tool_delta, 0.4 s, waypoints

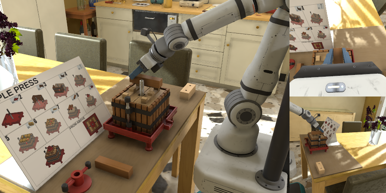R -37 396 939, -63 71 31, 45 0 89, 29. Camera 625, 0 46 89, 100 0 0

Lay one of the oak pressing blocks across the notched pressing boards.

R498497503500500500488
